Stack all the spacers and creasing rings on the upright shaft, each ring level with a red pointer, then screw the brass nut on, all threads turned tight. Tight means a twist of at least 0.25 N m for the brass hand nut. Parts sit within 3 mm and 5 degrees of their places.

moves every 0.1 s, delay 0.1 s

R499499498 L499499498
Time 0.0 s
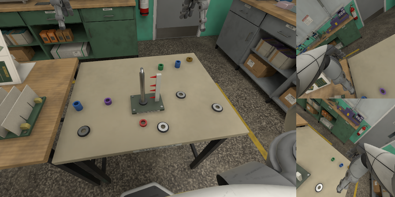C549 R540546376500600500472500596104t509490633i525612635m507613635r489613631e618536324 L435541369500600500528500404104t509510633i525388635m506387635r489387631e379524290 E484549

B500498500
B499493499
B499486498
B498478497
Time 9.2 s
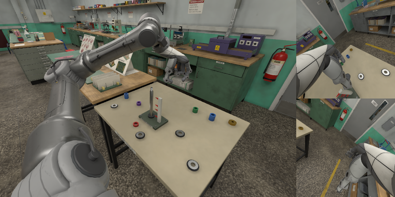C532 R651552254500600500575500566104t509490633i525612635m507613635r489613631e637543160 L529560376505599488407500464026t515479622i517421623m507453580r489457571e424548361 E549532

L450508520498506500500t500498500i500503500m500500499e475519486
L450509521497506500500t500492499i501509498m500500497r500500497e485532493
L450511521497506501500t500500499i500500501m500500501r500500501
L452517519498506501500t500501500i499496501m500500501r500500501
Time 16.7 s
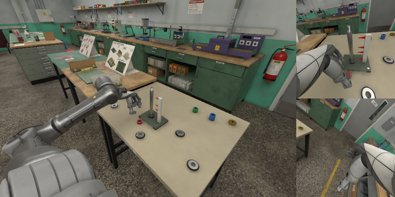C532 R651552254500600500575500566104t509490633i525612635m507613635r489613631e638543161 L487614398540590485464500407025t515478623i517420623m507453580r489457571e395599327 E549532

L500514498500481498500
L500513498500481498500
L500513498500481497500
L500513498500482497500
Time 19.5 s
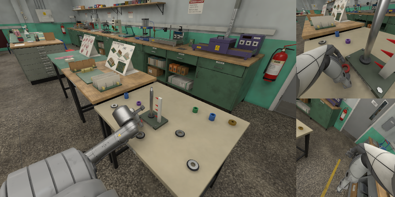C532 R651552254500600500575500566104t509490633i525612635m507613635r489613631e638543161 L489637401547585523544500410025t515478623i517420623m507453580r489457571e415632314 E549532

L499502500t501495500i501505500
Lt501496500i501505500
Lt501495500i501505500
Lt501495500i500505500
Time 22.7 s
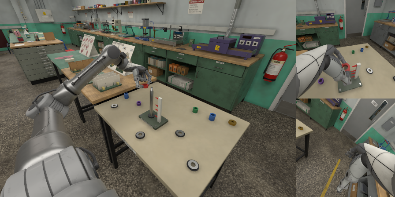C532 R651552254500600500575500566104t509490633i525612635m507613635r489613631e638542161 L499580407536585461427499432015t516471622i518428623m507452568r489454560e409576351 E549532

L515503508501518500500t500488497
L510502505501516500500t500488497
L506500502501510499500t500488497
Lt500488497
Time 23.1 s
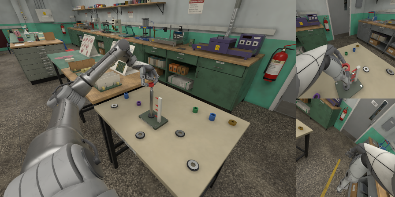C532 R651552254500600500575500566104t509490633i525612635m507613635r489613631e637542160 L506581411525584453412500453015t516471622i518428623m507452568r489454560e422573359 E549532

Lt500488497
Lt500488497
Lt500488497
Lt500488497
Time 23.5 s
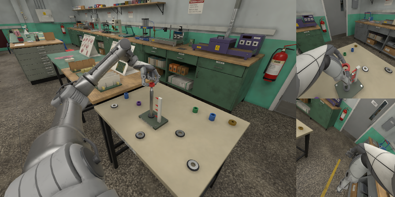C532 R651552254500600500575500566104t509490633i525612635m507613635r489613631e637542160 L507581411524584452410501456015t516471622i518428623m507452568r489454560e424574360 E549532

L500499498t500488497
Lt500488497
L500498498t500488497
Lt500488497
Lt499488497
Lt499488497
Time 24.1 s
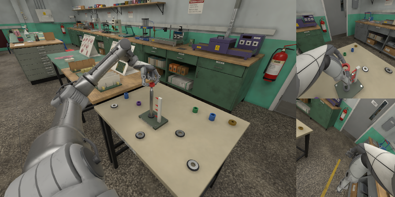C532 R651552254500600500575500566104t509490633i525612635m507613635r489613631e637542160 L507581411524584452410501456015t516471622i518428623m507452568r489454560e424574360 E549532

L499500498500500501500t499488497
L498501498t499487496
L498505498500500501500t499487496
L499509498t499487496
L500514499t499488497
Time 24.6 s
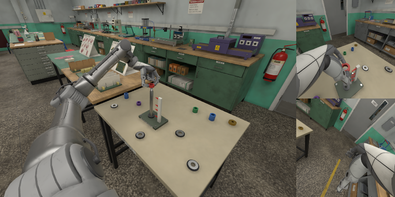C532 R651552254500600500575500566104t509490633i525612635m507613635r489613631e637542160 L506583410523585452410499456015t516471622i518428623m507452568r489454560e423574360 E549532

L500517499t499488497
L499520499t499488497
L499524498t499488497
L499529498t499488497
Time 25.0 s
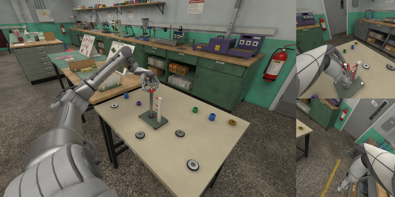C532 R651552254500600500575500566104t509490633i525612635m507613635r489613631e637542160 L506591411523585452410500456015t516471622i518427623m507452568r489454560e423578359 E549532

L499534499t499488497
L499540499t499488497
L499544499t499488497
L499546499t499488497
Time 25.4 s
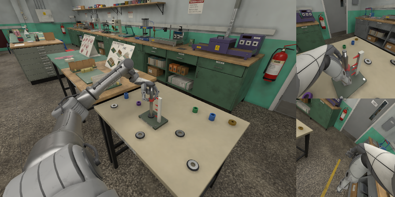C532 R651552254500600500575500566104t509490633i525612635m507613635r489613631e637542160 L506607410523585452410499456015t516471622i518427623m507452568r489454560e422585356 E549532

L499548499t499488497
L499543499t499488497
L499534499t499488496e503513496
L499522499t499488496
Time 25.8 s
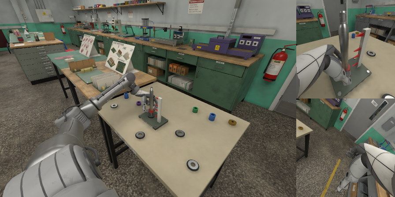C532 R651552254500600500575500566104t509490633i525612635m507613635r489613631e637542160 L506626410523584452410499456015t516471622i518428623m507452568r489454560e423595353 E549532

L499511499t499488497
L499504499t499494499i501507498
L499501499t500500501i500501500
L499500499t500501500i500499500
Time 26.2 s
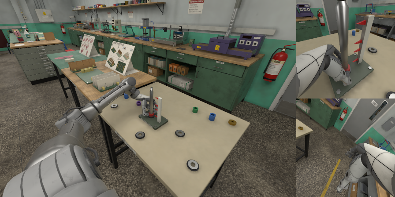C532 R651552254500600500575500566104t509490633i525612635m507613635r489613631e637542160 L506631410523585452410499456016t516471622i517427624m507452568r489454560e423597352 E549532

hold
Lt500501500
Lt500502500i500500499
Lt499506500i499496500m500500501r500500501
Lt499508500i499494500m500501506r500502505
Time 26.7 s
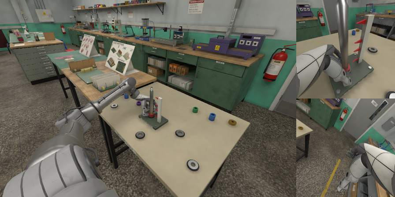C532 R651552254500600500575500566104t509490633i525612635m507613635r489613631e637542160 L506631410523585452410499456018t516472622i517425624m507452568r489454560e423597352 E549532

Lt499508500r500501506
Lt500502500i500498500m500500506r500501506
L498496502500498500500m500500506r500501506
L494491508500493500500i500501500m500500506
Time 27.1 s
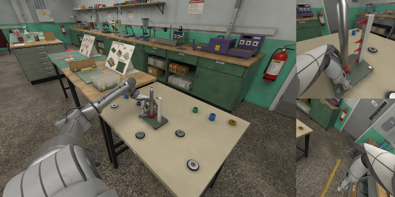C532 R651552254500600500575500566104t509490633i525612635m507613635r489613631e637542160 L506632410523585452410499456028t515480622i517419624m507453574r489455566e424597352 E549532

L487487515500489500500t500499500r500501503
L479483520500488500500r500500502
L469482523501488500500m500500501r500500501
L462483522501489500500
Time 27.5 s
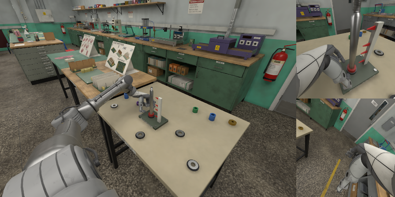C532 R651552254500600500575500566104t509490633i525612635m507613635r489613631e637542160 L501627417529585455417499444026t515479622i517420624m507453580r489456571e420595352 E549532

L456487519500489500500
L454490517500489500500
L452491515500488500500
L452491514500488500500
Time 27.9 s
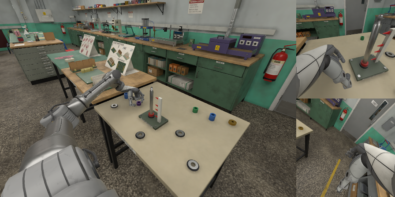C532 R651552254500600500575500566104t509490633i525612635m507613635r489613631e638542160 L484621426537585461428500431026t515479622i517420624m507453580r489456571e413590349 E549532

L452492513501489500500
L452492513501489501500
L453495513500489501500
L453499514500488500500
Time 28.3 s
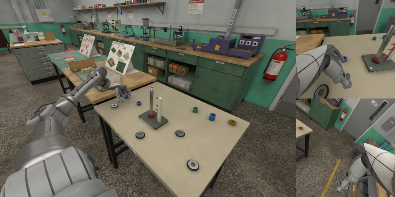C532 R651552254500600500575500566104t509490633i525612635m507613635r489613631e638543160 L463618433543585469441500419026t515479622i517420624m507453580r489456571e406586345 E549532

L456507513500488500500
L463515511500489501500e496500496
L472518509500489501500
L481515506501488501500
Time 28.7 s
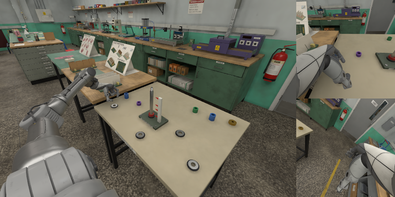C532 R651552254500600500575500566104t509490633i525612635m507613635r489613631e638543160 L445621440548584476456500410026t515479622i517420624m507453580r489456571e403585343 E549532

L491511502501491500500
L497506499
L500502499500499500500
hold
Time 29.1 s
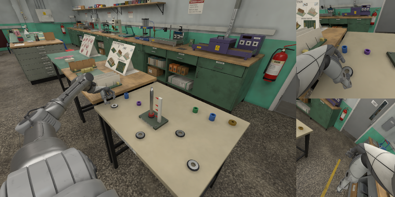C532 R651552254500600500575500566104t509490633i525612635m507613635r489613631e638543160 L440627442550585483467500406026t515479622i517420624m507453580r489456571e401588340 E549532

L500499499
hold
hold
L505506500500499501500
L509513502
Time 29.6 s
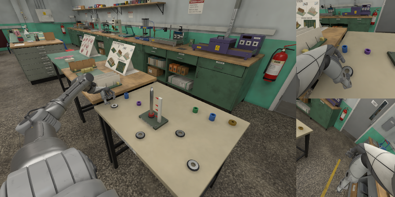C532 R651552254500600500575500566104t509490633i525612635m507613635r489613631e638543160 L440627442550585482467500406026t515479622i517420624m507453580r489456571e401588340 E549532

L507515502
L502514500
L500511499
L500507498t500499500i500502500
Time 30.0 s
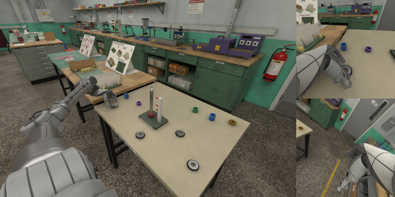C532 R651552254500600500575500566104t509490633i525612635m507613635r489613631e638543160 L442633443550585482468499405026t515479622i517420624m507453580r489456571e403591341 E549532

L500503498t501495500i501505500
L500501499
Lt501495500i501505500
Lt501495500i500499500
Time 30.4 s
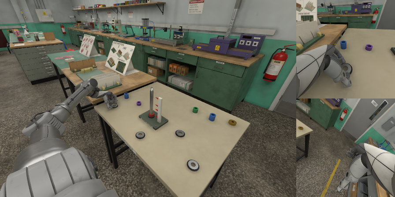C532 R651552254500600500575500566104t509490633i525612635m507613635r489613631e638543160 L442636443550585483468500405020t515475622i517424624m507453580r489456571e404593341 E549532

Lt500498499i500503499
Lt501492498i501508497m500500498r500500498
Lt501488497i502515495m500500496r500500497
Lt501486496i503516494r500500497
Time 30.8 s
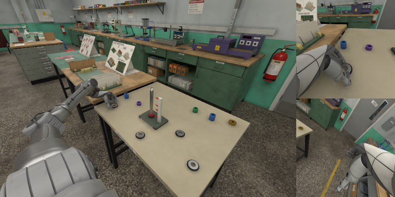C532 R651552254500600500575500566104t509490633i525612635m507613635r489613631e638543160 L442636443550585483468500405019t516474622i517424624m507453580r489456571e404593341 E549532

Lt501485496i503516494m500500497r500500497
Lt501485496m500500497r500500497
L499497499t501485496i502516494m500500497r500500497
L499494499t501485496m500500497r500500497
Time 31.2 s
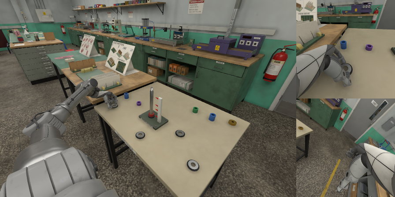C532 R651552254500600500575500566104t509490633i525612635m507613635r489613631e638543160 L442636443550585483468499405019t516474622i518425624m507453575r489456566e404592341 E549532

L501487498501502500500t501485496m500500497r500499497
L502479498501506500500t501484495m500500497r500499497
L506469496500509500500t501484495m500500497r500499497
L513460493500510500500t501484495m500500497r500499498
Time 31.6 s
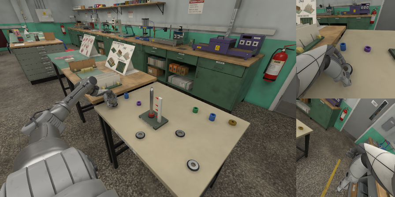C532 R651552254500600500575500566104t509490633i525612635m507613635r489613631e638543160 L442632443549585481464500407019t516474623i518425624m507453571r489455563e404590342 E549532

L521456489500511500500t501484495m500499498
L528457486500511499500t501484495m500499498r500498499e500481507
L534459483500511499500t501484495
L537461482499511500500t501484495
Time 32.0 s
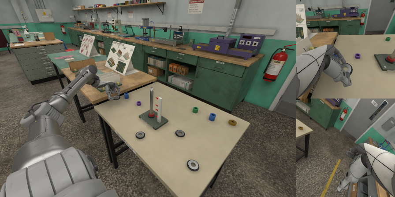C532 R651552254500600500575500566104t509490633i525612635m507613635r489613631e638543160 L450615439546585474450501413020t516474623i518425624m507452568r489454561e404583344 E549532

L537462481499511500500t501484495
L537463481500511499500t501484495
L538462481500511499500t501484495
L538462481500511499500t501484496
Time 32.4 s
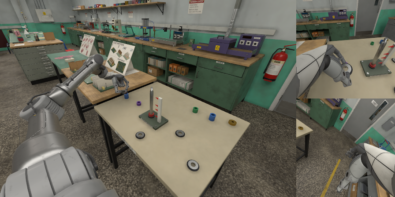C532 R651552254500600500575500566104t509490633i525612635m507613635r489613631e638543160 L466599431541585467437500422020t516474622i518425624m507452568r489453560e405577347 E549532

L539463480500511499500t501484496
L540466479500511499500t501484495e513482513
L542470479500511499500t501484495
L545476477499511499500t501484495
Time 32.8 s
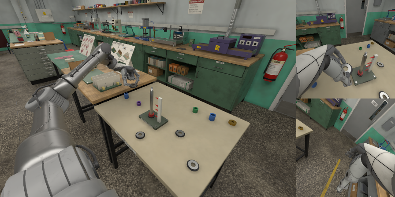C532 R651552254500600500575500566104t509490633i525612635m507613635r489613631e638543160 L482585423535585461425500433020t516474623i518425624m507452568r489453560e409570352 E549532

L544484477499510499500t501484495
L539493480500510499500t501484495
L532498484500511499500t501484495
L523501488500511499500t501484495
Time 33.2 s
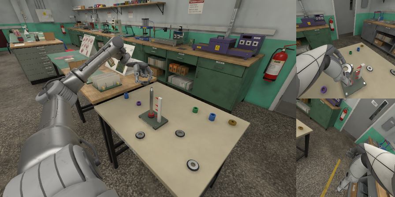C532 R651552254500600500575500566104t509490633i525612635m507613635r489613631e637542160 L500578414528585456416500446020t516474623i518425624m507452568r489453560e416567357 E549532

L514500492500508499500t501484495
Lt501484495
Lt501484495
Lt501484495
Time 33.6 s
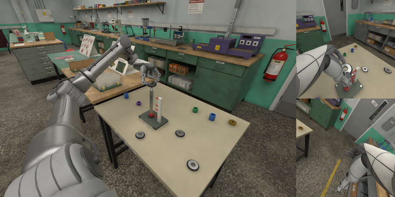C532 R651552254500600500575500566104t509490633i525612635m507613635r489613631e637542160 L506579410524585452410500456020t516474623i518425624m507452568r489453560e422569360 E549532

L500499499t501484495
L500501499t501484495
L499503499500500501500t501484495
L499506499t501484495
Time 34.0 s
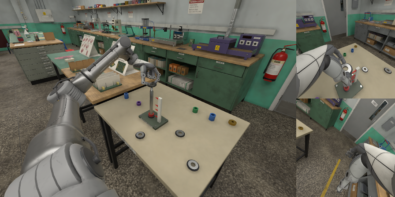C532 R651552254500600500575500566104t509490633i525612635m507613635r489613631e637542160 L506579411524585452410501456020t516474623i518425624m507452568r489453560e422569360 E549532

L499509499t501484495
L499513498t501484495
L500517498t501484495
L500520499t501484495
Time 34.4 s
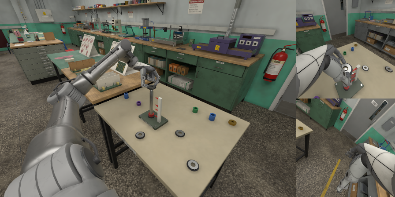C532 R651552254500600500575500566104t509490633i525612635m507613635r489613631e637542160 L506584411523585452410500456020t516474623i518425624m507452568r489453560e422571359 E549532

L500524499t501484495
L499528499501500500500t501484495
L499535499t501484495
L500539499t501484495
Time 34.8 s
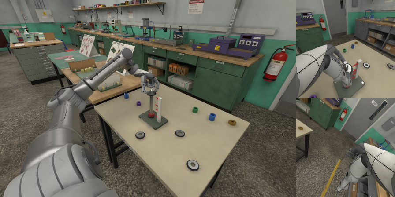C532 R651552254500600500575500566104t509490633i525612635m507613635r489613631e637543160 L506594411523585452410500456019t516474623i518425624m507452568r489453560e421577358 E549532

L500543499t501485495
L500544499t501485495
L499547498t501484495e502521494
L500540498t501484495
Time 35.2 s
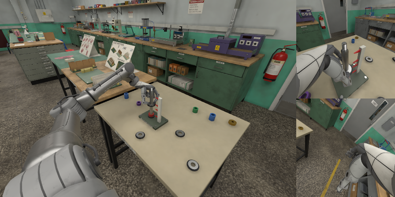C532 R651552254500600500575500566104t509490633i525612635m507613635r489613631e637542160 L506613411523585452410500456019t516474622i518425624m507452568r489453560e421586355 E549532

L499525499t501484495
L499511499t501485495
L500505498t501485495
L500503498t501492498i501508497
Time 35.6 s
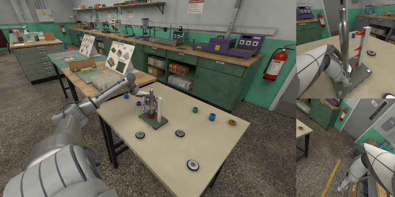C532 R651552254500600500575500566104t509490633i525612635m507613635r489613631e637542160 L506626411523585453410500456019t516474622i518425624m507452568r489453560e421592354 E549532

L500501499t500500501i500501500
Lt500501500i500499500
hold
Lt500502500i500498500
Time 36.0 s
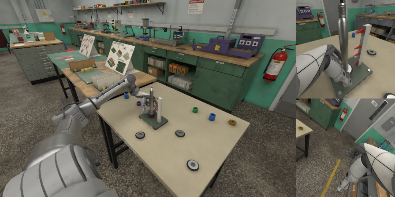C532 R651552254500600500575500566104t509490633i525612635m507613635r489613631e637543160 L506627411523585453410500456020t516474623i518425624m507452568r489453560e422592354 E549532

Lt499504500i499496500m500501505r500502504
Lm500501506r500503507
Lm500500506r500503507
L499498500500499500500m500500507r500501506
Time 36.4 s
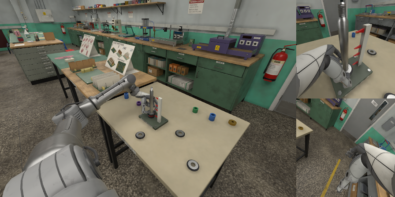C532 R651552254500600500575500566104t509490633i525612635m507613635r489613631e637543160 L506627411523585453410500456024t515477623i517421624m507453572r489455564e422592354 E549532

L496495504500493500500m500500506r500500504
L492490510500486500500m500501505r500500503
L486486517500483500500
L482484524500482500500m500500501
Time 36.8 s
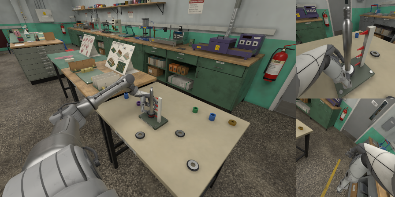C532 R651552254500600500575500566104t509490633i525612635m507613635r489613631e637542160 L505625413528585455415500447025t515478622i517420624m507453579r489456570e419591352 E549532

L478485529500482500500
L474487531500483500500
L471489532501483500500
L470491532501482500500
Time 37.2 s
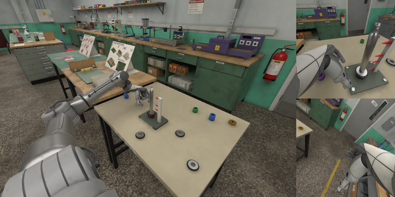C532 R651552254500600500575500566104t509490633i525612635m507613635r489613631e637543160 L496619426539585463432499427025t515478622i517420624m507453580r489456571e415587351 E549532

L470492531500482500500
L469493531500482500500
L469494531501482501500e498491502
L469494531501482501500e499490503
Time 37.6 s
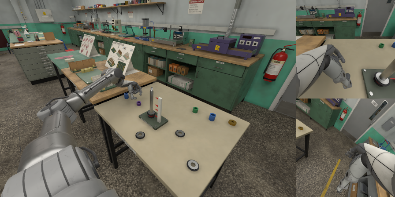C532 R651552254500600500575500566104t509490633i525612635m507613635r489613631e638543160 L482616442548584476456499410025t515478622i517420624m507453580r489456571e412583351 E549532

L469494531501482500500e502492505
L470496531501482500500e504494504
L470500531501482501500
L471505530501482501500
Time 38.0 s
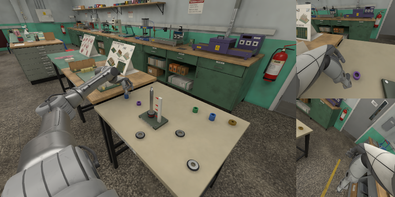C532 R651552254500600500575500566104t509490633i525612635m507613635r489613631e638543160 L469614457552584489481500402025t515478622i517420624m507453580r489456571e414580353 E549532

L476512526501482500500
L481518520500482501500
L486518514500482501500
L492515508501483501500
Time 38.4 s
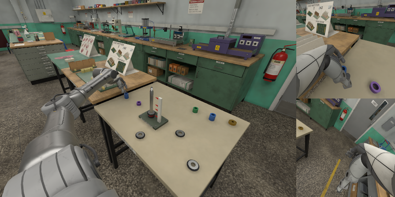C532 R651552254500600500575500566104t509490633i525612635m507613635r489613631e638542160 L460619467553585501503499400025t515478622i517420624m507453580r489456571e416581354 E549532

L497508502501490500500
L500502499501496500500
hold
hold
